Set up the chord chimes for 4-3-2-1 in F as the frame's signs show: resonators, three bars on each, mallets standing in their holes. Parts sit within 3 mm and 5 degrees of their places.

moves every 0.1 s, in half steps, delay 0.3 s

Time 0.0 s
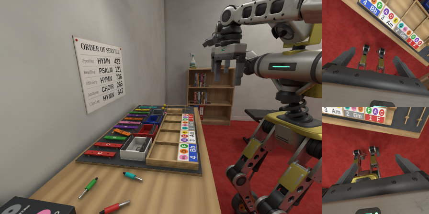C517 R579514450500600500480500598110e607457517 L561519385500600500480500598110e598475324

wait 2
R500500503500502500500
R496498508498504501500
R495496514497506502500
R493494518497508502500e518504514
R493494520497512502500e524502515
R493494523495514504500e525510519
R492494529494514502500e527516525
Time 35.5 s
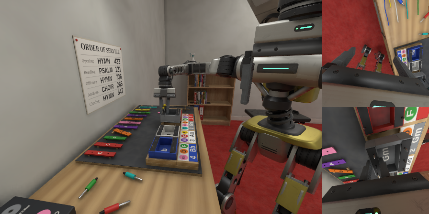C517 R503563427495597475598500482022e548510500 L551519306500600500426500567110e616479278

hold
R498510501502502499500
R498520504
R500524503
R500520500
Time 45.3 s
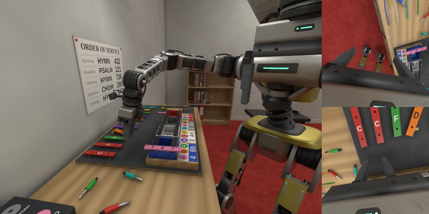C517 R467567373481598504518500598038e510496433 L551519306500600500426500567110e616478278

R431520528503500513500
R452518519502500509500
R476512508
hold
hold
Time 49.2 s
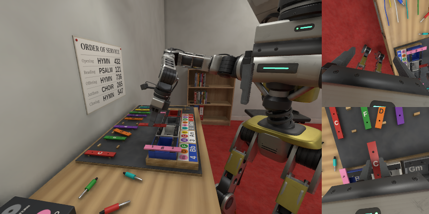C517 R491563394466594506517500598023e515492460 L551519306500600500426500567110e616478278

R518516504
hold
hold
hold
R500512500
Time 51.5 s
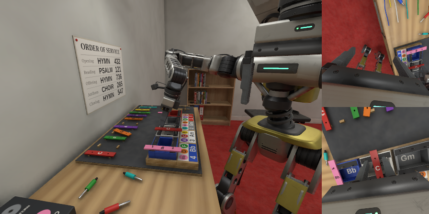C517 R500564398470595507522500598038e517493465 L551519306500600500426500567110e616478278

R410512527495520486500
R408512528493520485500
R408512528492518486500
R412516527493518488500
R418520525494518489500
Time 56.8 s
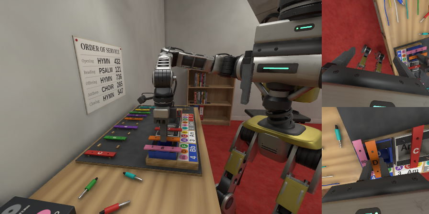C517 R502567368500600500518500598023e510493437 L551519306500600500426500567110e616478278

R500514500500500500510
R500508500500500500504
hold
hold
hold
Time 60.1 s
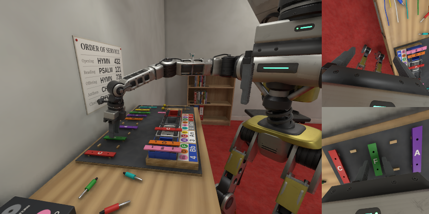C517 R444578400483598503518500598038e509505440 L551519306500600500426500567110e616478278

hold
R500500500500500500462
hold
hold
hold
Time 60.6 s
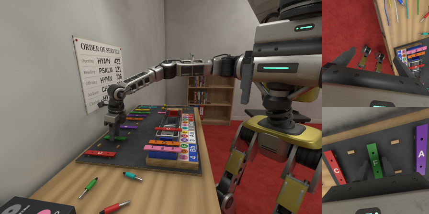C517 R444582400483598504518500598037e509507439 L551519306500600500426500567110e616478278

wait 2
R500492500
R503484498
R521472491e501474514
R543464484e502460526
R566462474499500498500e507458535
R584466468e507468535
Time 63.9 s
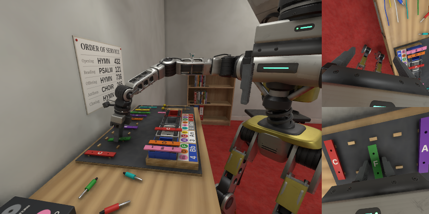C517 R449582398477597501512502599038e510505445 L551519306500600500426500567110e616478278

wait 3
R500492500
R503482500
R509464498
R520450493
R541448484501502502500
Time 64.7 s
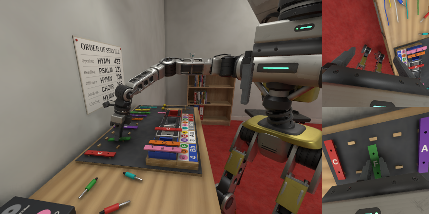C517 R449582398477597501512502599023e510504446 L551519306500600500426500567110e616478278

R563456474501504504500e509460521
R580468469502504506500
R588478467504502505500
R592484465502502503500
R590484463501504504500
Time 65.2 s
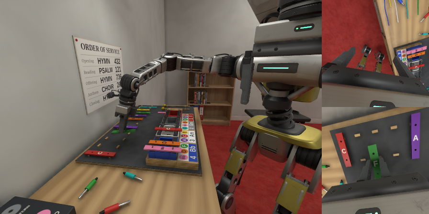C517 R456571395476597501513502599023e511497450 L551519306500600500426500567110e616478278

R590482463501504504500
R592484465502502503500
R589488465502502503500
R581494468501502504500
R560508476501502504500e498490464
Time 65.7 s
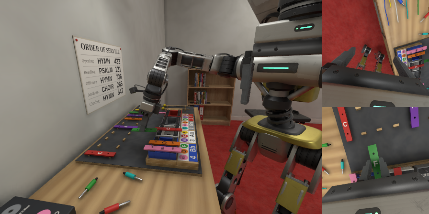C517 R483565384470595504516501599023e512491450 L551519306500600500426500567110e616478278

R539518485501502502500
R520514493
hold
hold
R499508498
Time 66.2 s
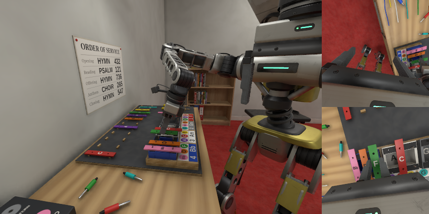C517 R500564377466594506518500598023e511488441 L551519306500600500426500567110e616478278

R499518498
R497520500
R498516501
R500514500
R500512500500500500510
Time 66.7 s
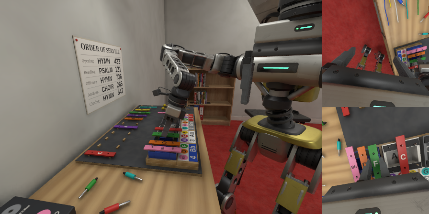C517 R502567377467594506518500598023e511489440 L551519306500600500426500567110e616478278

R500508500500500500504
hold
hold
hold
hold
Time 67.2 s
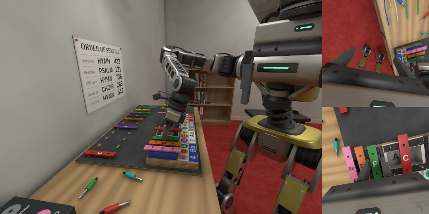C517 R502571377467594506518500598030e511491439 L551519306500600500426500567110e616478278

hold
R500490500
R498480504
R487470515499500498500
R471466528498500494511
R453478547498500491500
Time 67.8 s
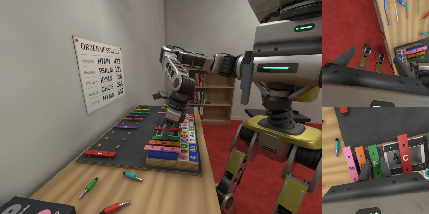C517 R502570377467594506518500598027e511491439 L551519306500600500426500567110e616478278

R438496563499500488500
R431508571499500486500
R429510572497500487500e516512561
R429510572497500487500
R431510571499500488500
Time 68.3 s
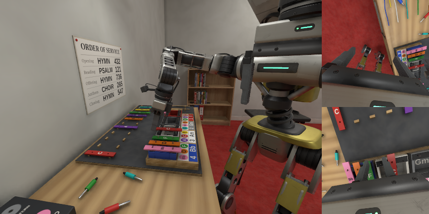C517 R490564389474597504518500598038e513490453 L551519306500600500426500567110e616478278

R431512571500500487500
R429510572499500486500
R429510572497500487500
R431512571499500488500
R433514567499500488500
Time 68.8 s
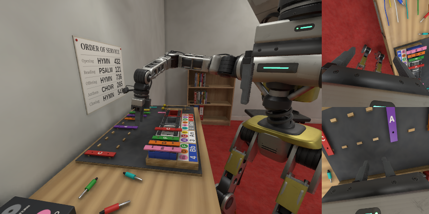C517 R471567409487599503518500598038e516495465 L551519306500600500426500567110e616478278

R436520562500500490500
R453526547500500493500
R472528529
R487518513500500500500
R495506504500500500500
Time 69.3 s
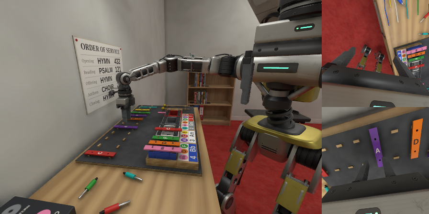C517 R453572427499600501518500598038e515500463 L551519306500600500426500567110e616478278

hold
hold
R500516500
R500532500
R499536498502498499500
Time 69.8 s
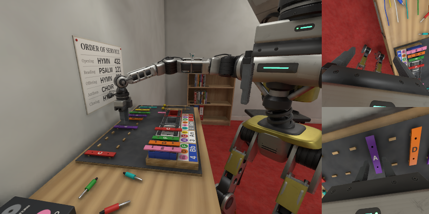C517 R450575430500600500518500598038e513503460 L551519306500600500426500567110e616478278

R500528500e496506488 Le500500500
R500516500
hold
hold
R500500500500500500462
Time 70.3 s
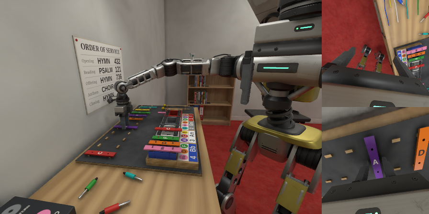C517 R450582430501600501517499598038e513505458 L551519306500600500426500567110e616478278

hold
hold
hold
hold
hold
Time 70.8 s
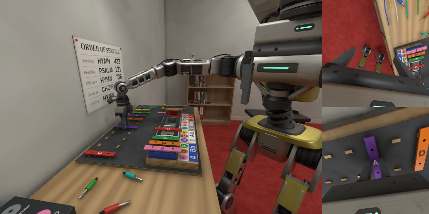C517 R450583430501600501517499598023e513505457 L551519306500600500426500567110e616478278

R500492500
R502482499498500501500
R508464494
R517450487
R536450472
R557458459
R571470448
R577480443
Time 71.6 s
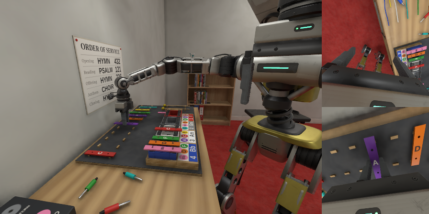C517 R451577429500600500517500598023e514502461 L551519306500600500426500567110e616478278

R581486441e506482508
R581486441
R582486439
R579486439
R579488439
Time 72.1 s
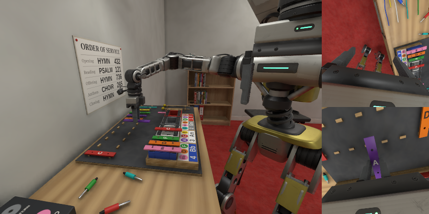C517 R471568414499600501518500598023e517496467 L551519306500600500426500567110e616478278

R579488439499500498500
R577490443e491482472
R571496448
R552510460
R533520474
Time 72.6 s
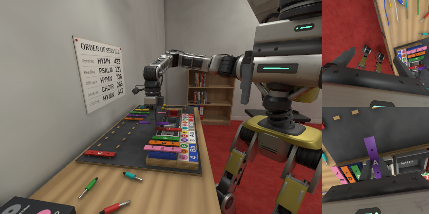C517 R493564397500600500517500598023e516493464 L551519306500600500426500567110e616478278

R516514488
hold
hold
hold
hold
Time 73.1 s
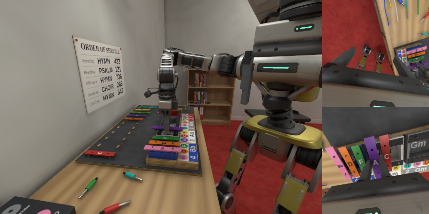C517 R505566388500600500518500598023e514492457 L551519306500600500426500567110e616478278

R500508500
R500518500
R497520500
R497516500
R500514500
R501512502500500500510
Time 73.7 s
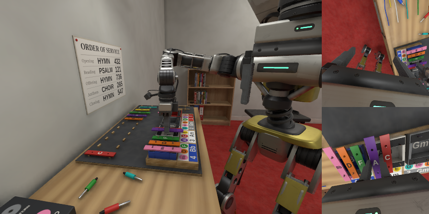C517 R505569388500600500518500598023e514493457 L551519306500600500426500567110e616478278

R500508500500500500504
R501504502
hold
hold
hold
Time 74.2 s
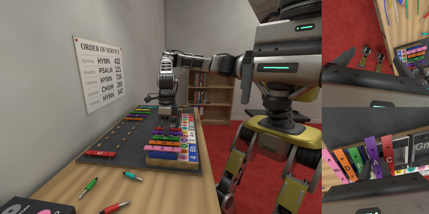C517 R505572388500600500518500598027e513494456 L551519306500600500426500567110e616478278

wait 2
R500492500
R498482504
R488470517
R476464534500500500511
R461476555
R448492573e524506557
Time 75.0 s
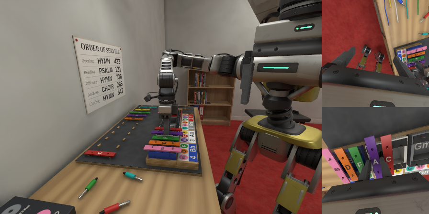C517 R505570388500600500518500598027e513494457 L551519306500600500426500567110e616478278

R442504582e527510558
R442508585e527518555
R442508585e524516545
R439508585
R439508585
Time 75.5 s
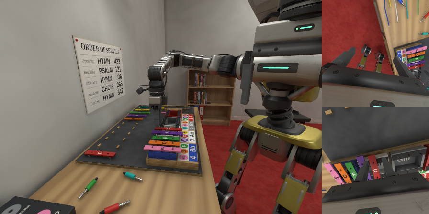C517 R494565404500600500518500598038e519494470 L551519306500600500426500567110e616478278

R442510585
R442508585
R442508585
R441508584
R441510584
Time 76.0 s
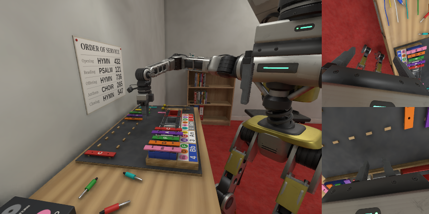C517 R478567428501600500518500598038e525499480 L551519306500600500426500567110e616478278

R443514579
R448518573e485496481
R461524555e487500483
R476524534
R489518516
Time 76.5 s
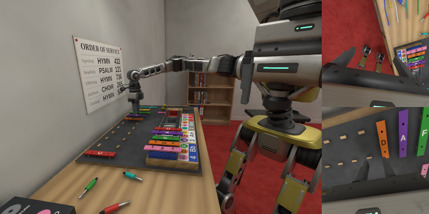C517 R463570449501600500518500598038e526502481 L551519306500600500426500567110e616478278

hold
hold
hold
R499518498501502502500
R499534498
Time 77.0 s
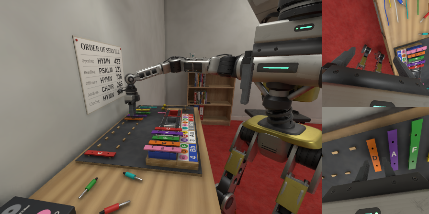C517 R456575460501600500518500598038e523502478 L551519306500600500426500567110e616478278

R500536500
R500528500
R500516500
hold
hold
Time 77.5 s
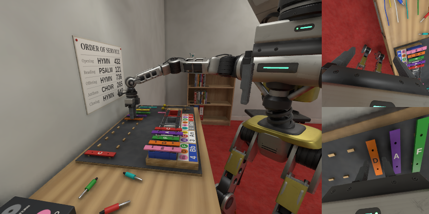C517 R456580460500600501518500598038e522504477 L551519306500600500426500567110e616478278

R500498500500500500462
hold
hold
hold
hold
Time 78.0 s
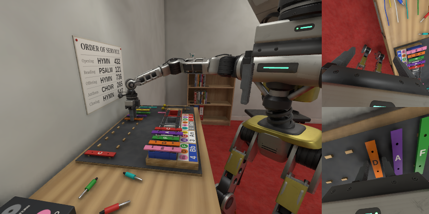C517 R456582460500600500518500598033e522504476 L551519306500600500426500567110e616478278

hold
R500492500
R504484499500498500500
R523472490
R544464481
R565464473499500498500
R582466465
